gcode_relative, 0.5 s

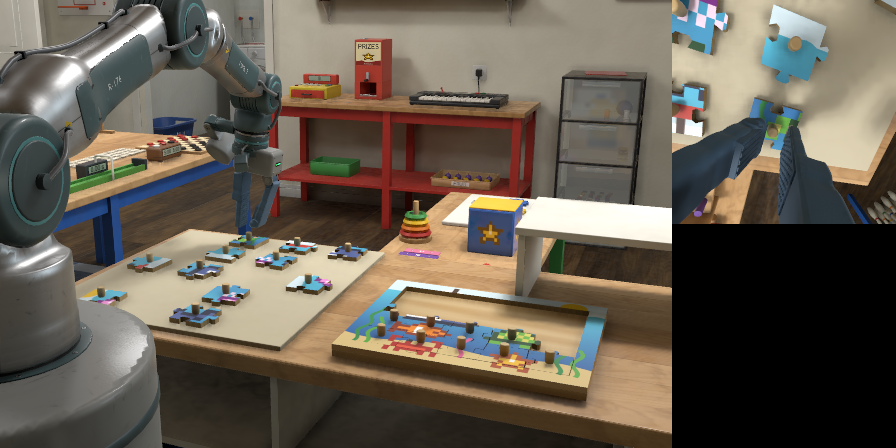R 749 234 55, -2 14 -99, -11 98 14, 19. Base. Camera -434 -660 461, 83 49 -27, 50 -86 0

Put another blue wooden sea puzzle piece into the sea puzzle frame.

G91 G1 X0.8 Y-0.6 Z-3.2
